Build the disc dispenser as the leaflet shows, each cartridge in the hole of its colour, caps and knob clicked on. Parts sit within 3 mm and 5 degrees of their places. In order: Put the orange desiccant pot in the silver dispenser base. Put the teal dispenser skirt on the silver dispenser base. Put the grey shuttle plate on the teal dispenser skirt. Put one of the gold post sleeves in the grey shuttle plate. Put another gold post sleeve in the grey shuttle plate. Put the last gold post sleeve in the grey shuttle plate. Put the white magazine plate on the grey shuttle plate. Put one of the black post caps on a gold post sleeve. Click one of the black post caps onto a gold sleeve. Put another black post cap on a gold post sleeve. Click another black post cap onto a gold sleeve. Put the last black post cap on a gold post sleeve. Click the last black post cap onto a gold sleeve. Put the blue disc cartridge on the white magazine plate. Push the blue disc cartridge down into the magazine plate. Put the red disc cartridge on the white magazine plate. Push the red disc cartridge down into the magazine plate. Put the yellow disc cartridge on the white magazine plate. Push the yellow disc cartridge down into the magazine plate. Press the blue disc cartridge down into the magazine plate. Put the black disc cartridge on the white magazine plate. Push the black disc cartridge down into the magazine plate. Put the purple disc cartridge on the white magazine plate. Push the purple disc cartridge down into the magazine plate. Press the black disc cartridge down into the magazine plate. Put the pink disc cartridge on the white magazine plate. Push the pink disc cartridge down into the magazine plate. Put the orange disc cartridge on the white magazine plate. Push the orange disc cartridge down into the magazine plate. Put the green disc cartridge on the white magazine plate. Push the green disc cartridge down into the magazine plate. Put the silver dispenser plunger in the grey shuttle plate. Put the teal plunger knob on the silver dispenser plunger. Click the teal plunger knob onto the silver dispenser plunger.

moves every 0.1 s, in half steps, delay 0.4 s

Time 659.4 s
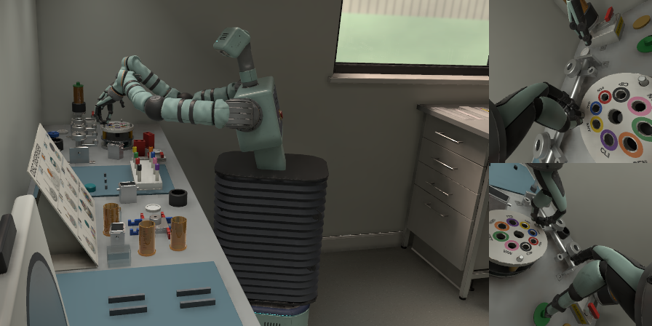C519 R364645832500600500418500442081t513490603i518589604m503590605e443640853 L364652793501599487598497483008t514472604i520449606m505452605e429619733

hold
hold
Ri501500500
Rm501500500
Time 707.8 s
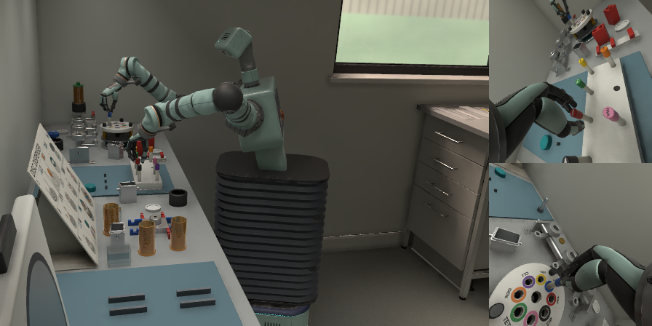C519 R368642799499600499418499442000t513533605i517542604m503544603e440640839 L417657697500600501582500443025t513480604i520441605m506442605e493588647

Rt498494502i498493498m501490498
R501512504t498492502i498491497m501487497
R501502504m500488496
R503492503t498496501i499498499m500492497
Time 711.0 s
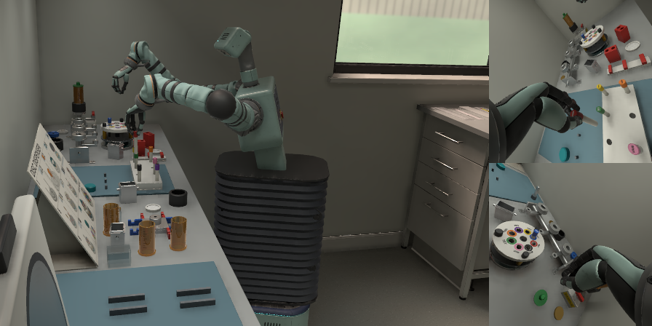C519 R372629839500600500418500442000t512534604i518544604m504543603e444633860 L412634707501600500584499446007t513472604i521452605m505452605e485598645

L454482599499488502500
L453486595499488502500
L453486595501490502500
L455486597502490501500
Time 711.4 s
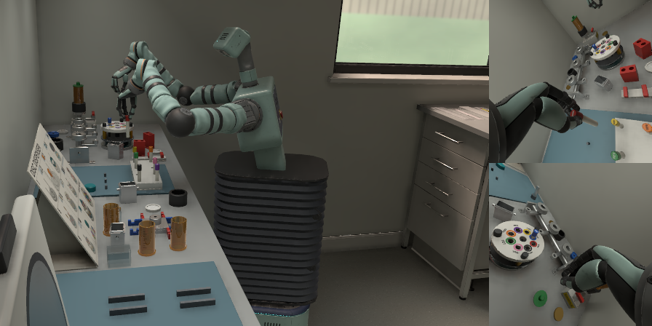C519 R371630839500600500418500442000t512534604i518544604m504543603e444633860 L401626727501600500588499453007t513472604i521452605m505452605e456610657

L455486597500490500500
L455486597499488502500
L457488596501488502500e468494609
L457488596501490502500
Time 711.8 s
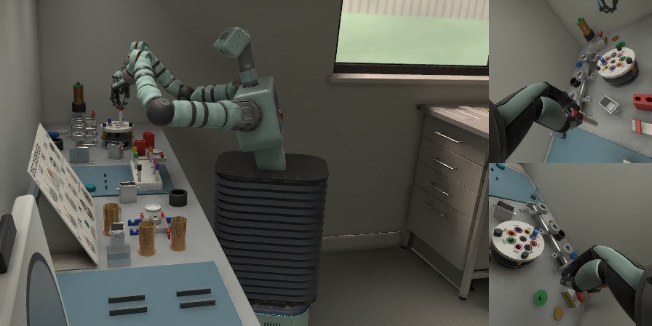C519 R371630839500600500418500442000t512534604i518544604m504543603e444633860 L390622749500600500592499460007t513472604i521452605m505452605e439608677

L459488596501490502500t501489497i498507497
L461484597501488502500
L467492597501488502500
L474506596501490502500
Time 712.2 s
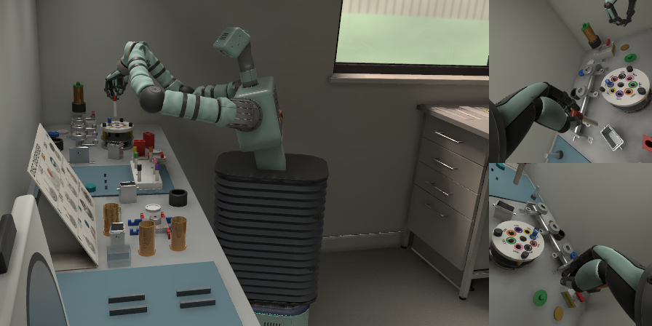C519 R371630839500600500418500442000t512534604i518544604m504543603e444633860 L380619771501600499595499469007t513472604i521452605m505452605e430603701

L483532578501492502500
L491566545
L494578515501498502500
L498564499
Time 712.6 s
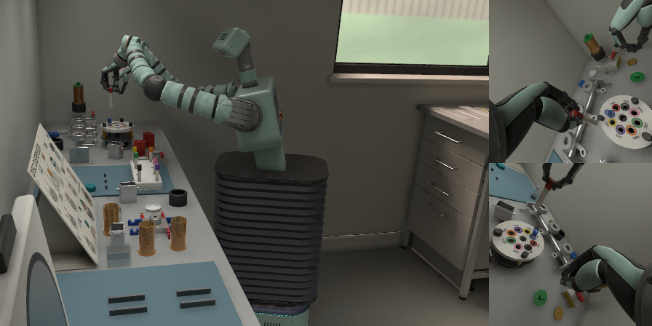C519 R371630840500600500418500442000t512534604i518544604m504543603e443633860 L371616794501600499597499477007t513472604i520452605m505452605e430599728

L501540496
L503522497
L505512497
L503506497
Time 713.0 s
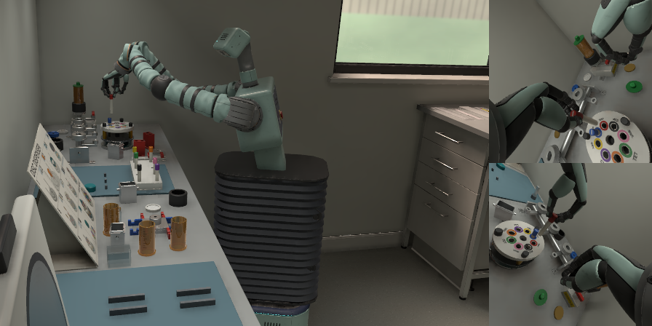C519 R371630840500600500418500442000t512534604i518544604m504543603e443633860 L369628806501600499598499480007t513472604i520452605m505452605e432603741

L502502494
hold
hold
hold
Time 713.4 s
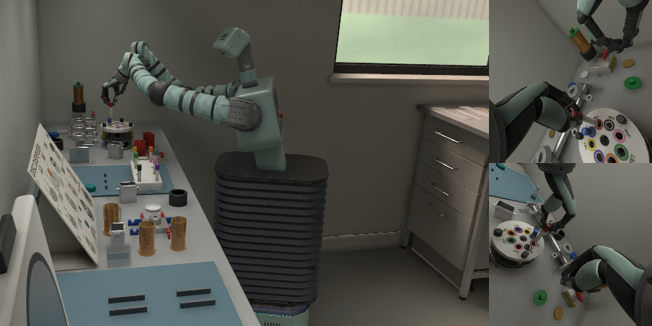C519 R371630840500600500418500442000t512534604i518544604m504543603e443633860 L369635806500600499598500480007t513472604i520452605m505452605e431607740

hold
hold
R503496497
R504494495 L506496495
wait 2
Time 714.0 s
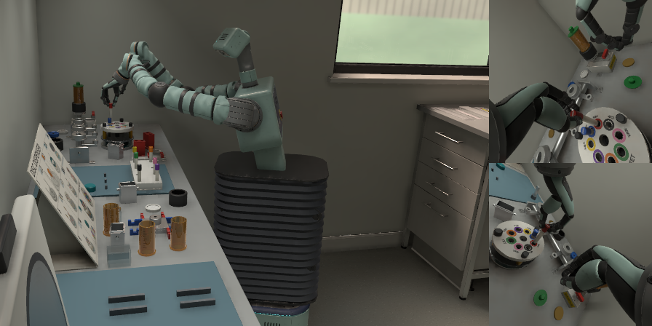C519 R371630840500600500418500442000t512534604i518544604m504543603e443633860 L368636806500600500598500481007t513472604i520452605m505452605e431608740

hold
hold
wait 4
L503502497
L502508499501498498500
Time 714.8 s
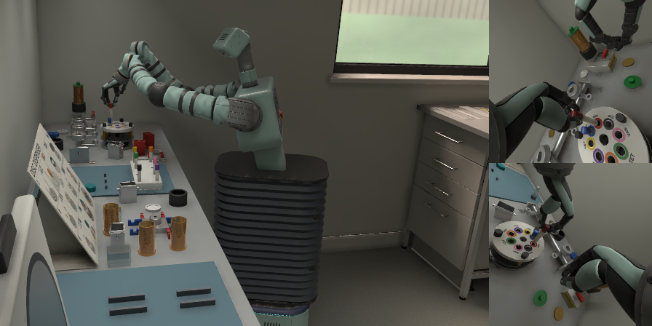C519 R371629839500600500418500442000t512534604i518544604m504543603e443633860 L369636806500600500598500481007t513472604i520452605m505452605e431608739

L502512499t500489496i498507497m501505497
L504512499500500500500
L505506497
hold
L503500497
hold
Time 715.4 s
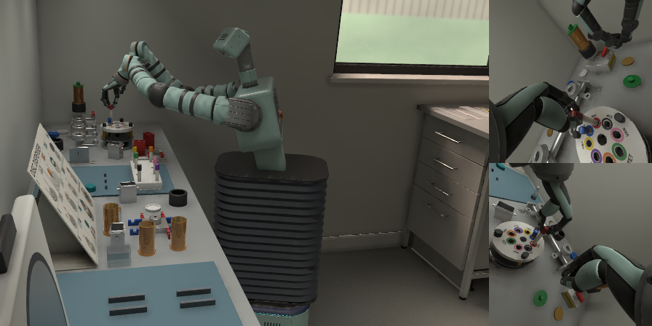C519 R371629839500600500418500442000t512534604i518544604m504543603e443633860 L368638806501600500598499481007t513472604i520452605m505452605e431609740

Lt500491498i499505499m500504499
Lt500497499i500502499m500501499
Lt500501500i500499500m500499500
Lt500501500m500499500
Lt500502500i500498500m500498500
L503498497t500502500i500497500m500497500
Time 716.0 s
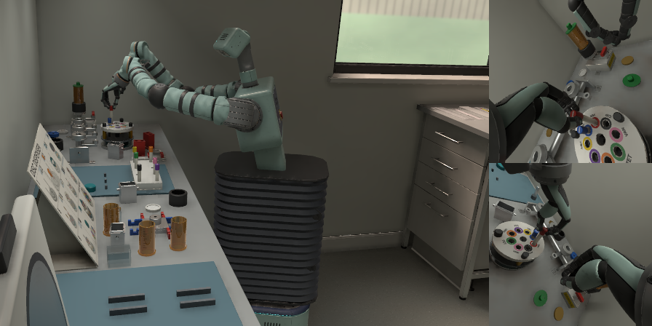C519 R372629839500600500418500442000t512534604i518544604m504543603e443633860 L369639806501600500598499481008t513473604i520452605m506452605e431609740

Lt500505500i500493500m500492500
Lt500506500i500492500m500492500
L503492497t500504500
L503476497
R504496493 L507456492
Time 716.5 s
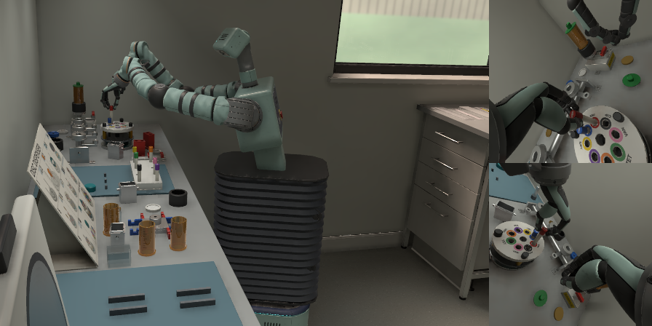C519 R371629839500600500418500442000t512534604i518544604m504543603e443633860 L369639806501600500598499481013t512475604i520450605m506450605e431610740

R502496471 L520448468500504500500
R500496444 L532452443500510500500
R498492416 L541472418500512500500e482502399
R497492397 L549494406500514500500e487512383
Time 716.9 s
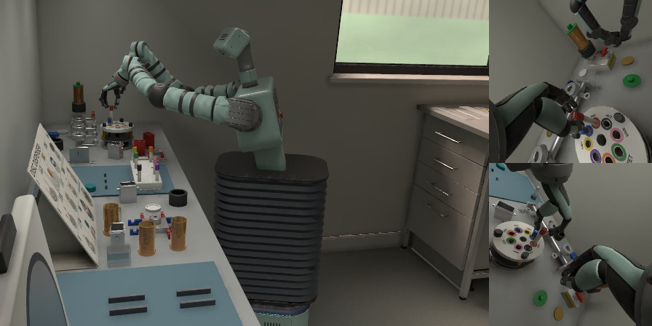C519 R371629839500600500418500442000t512534604i518544604m504543603e443633860 L368637806501600500598499481025t512480604i520442605m506442605e431608740

R496494393 L551510405501514498500
R498498399 L551518405501514498500
R500508429 L551518407499514498500
R501520461 L551518407499514498500
